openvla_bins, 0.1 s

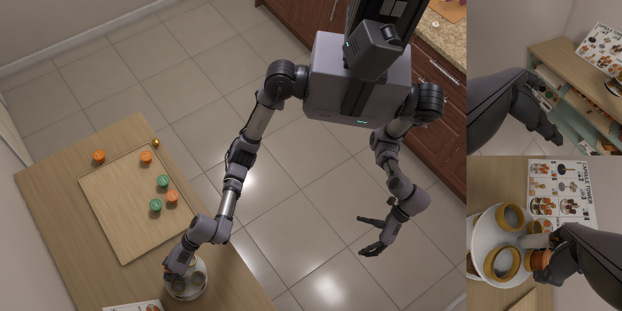R -216 387 1486, -56 32 77, -19 85 -49, 40, tips 15 19 124, 23 74 125, 5 74 125, -12 43 56, -28 40 50. L 444 277 1473, -72 20 67, -1 -96 28, 96, tips 15 12 123, 26 -105 124, 5 -106 125, -16 -106 122, -40 -102 103. Base. Camera 1614, 2 -50 -87

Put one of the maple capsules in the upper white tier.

128 128 128 128 128 128 142 128 125 128 129 131 128 128 131 128 128 126 132 128 127 131 128 128 128 128 128 128 255 128 128 128 128 128 128 128 128 128 128 128 128 128 128 128 128 128 128
